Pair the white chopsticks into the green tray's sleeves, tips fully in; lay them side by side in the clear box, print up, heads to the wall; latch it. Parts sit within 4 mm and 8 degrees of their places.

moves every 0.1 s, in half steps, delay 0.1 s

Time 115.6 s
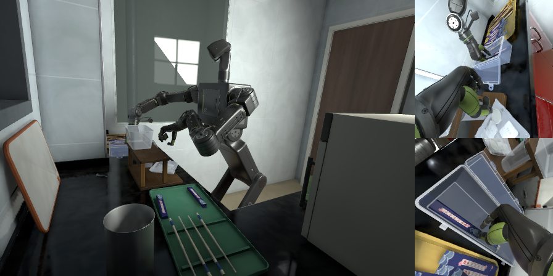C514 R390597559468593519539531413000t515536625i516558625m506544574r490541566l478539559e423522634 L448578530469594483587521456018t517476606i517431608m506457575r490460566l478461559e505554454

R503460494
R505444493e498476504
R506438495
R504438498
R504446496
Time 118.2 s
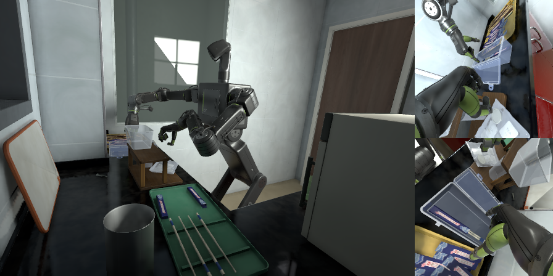C514 R391578557469593519539531413072t515488623i515605624m506544574r490541566l478539559e423516636 L448578530469594483587521456018t517476606i517431608m506457575r490460566l478461559e505554454

R522438458479538490500t500517500i500482498 L532458424521496492500
R527424447475544491500t500515497i500485495 L539452409525496489500
R527424447473546491500t500510491i501486483 L539452409525496489500e592448418
R525428451473546489500t501512484i501489486 L537454414523496492500e599440427
R525430453473544489500t501510486i501490490 L535454414523496492500
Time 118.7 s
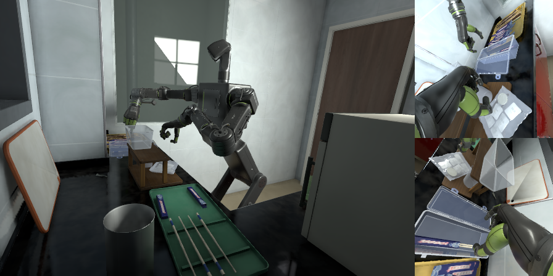C514 R396564546480598510511512401042t515507620i515583618m506544574r490541566l478539559e423514637 L455569512476597499590522462018t517476606i517431608m506456575r490460566l478461559e523546437

R525428451473544489500t501511491i501491498 L535454412523498490500
R525430451475544489500t500506498i500499499 L535454412523498490500
R527428451475546489500t500503499i501495499m500500499r500500499l501500499 L537452412525496489500
R525434455475544491500t500502500i500498500m500499500r499500500l501500500 L536456418523496492500
R515458472483526494500t500502499m500499500 L523472449515498494500
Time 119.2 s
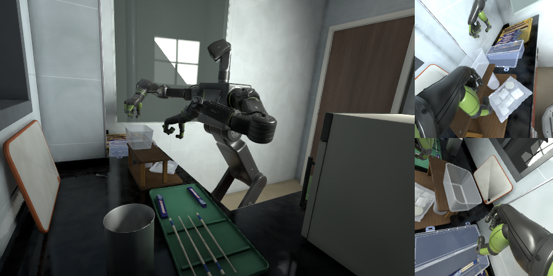C514 R404543531492599489465486407022t516520607i517571607m506544574r490541566l479539559e421510634 L466556487485596521593521471018t517476606i517431608m506456575r490460566l478461559e559526425

Rt501503499m500500501l500500501
R500498502500502500500t500500499i500499499m500501500
R500500502t500502499i500496498m500501499r500500499l500500499
Rt500500501i500499499m500500499r501500500l501500500
Rt500503500i500497500m500500499r500500499l500500499
